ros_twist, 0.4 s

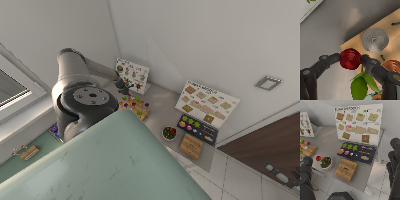R 474 -235 442, 55 71 -44, 68 -69 -24, 126, tips 0 -75 145, 23 74 147, 0 74 147, -23 74 147. L 359 678 115, 25 6 -97, -35 -93 -15, 31, tips 0 26 145, 23 -98 133, 0 -23 146, -23 -99 132. Base. Head 49 52. Camera 102 58 865, 40 46 -79, 76 -65 0

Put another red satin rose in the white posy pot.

right_twist: {linear: {x: 0.000, y: 0.000, z: 0.000}, angular: {x: 0.00, y: 0.00, z: 0.00}}
right_gripper: {position: 0.126}
right_thumb: {thumb_x: 0.000, thumb_y: 0.000, thumb_z: 0.000}
right_index: {index_x: 0.000, index_y: 0.000, index_z: 0.000}
right_middle: {middle_x: 0.000, middle_y: 0.000, middle_z: 0.000}
right_ring: {ring_x: 0.000, ring_y: 0.000, ring_z: 0.000}
left_twist: {linear: {x: -0.001, y: -0.002, z: 0.021}, angular: {x: 0.00, y: 0.00, z: 0.00}}
left_gripper: {position: 0.015}
left_thumb: {thumb_x: 0.000, thumb_y: -0.008, thumb_z: -0.001}
left_index: {index_x: 0.000, index_y: 0.019, index_z: 0.014}
left_middle: {middle_x: 0.000, middle_y: 0.006, middle_z: -0.001}
left_ring: {ring_x: 0.000, ring_y: 0.018, ring_z: 0.013}
cmd_vel: {linear: {x: 0.000, y: 0.000}, angular: {z: 0.000}}
head: {pan: 0.00, tilt: 0.00}
